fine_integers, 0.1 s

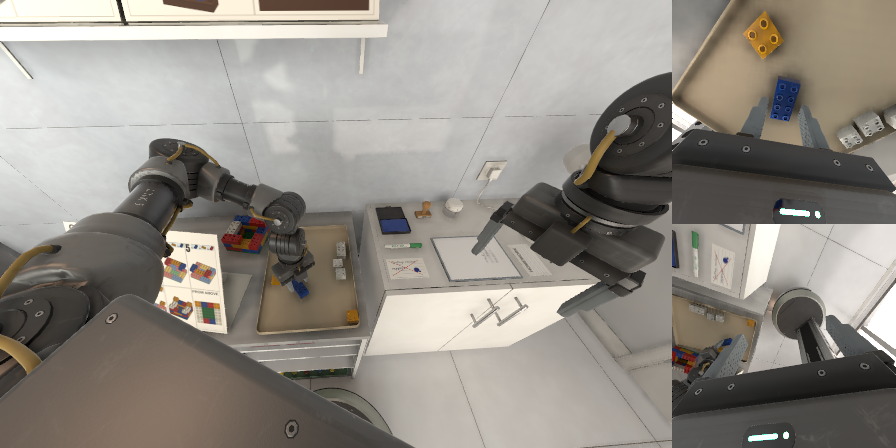R 381 -146 404, 0 0 -100, -51 -86 0, 110. L 396 276 50, 0 0 -100, 89 -46 0, 42. Base. Camera 124 31 686, 63 27 -73, 39 -92 0
38081,-14551,40371,30319,-8223,-27,11000,39559,27610,4966,-26847,-16314,-43,4246,0,0,0

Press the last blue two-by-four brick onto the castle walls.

38076,-14534,40372,30317,-8223,-26,11000,39526,27598,4451,-26855,-16314,-44,4246,1,1,0
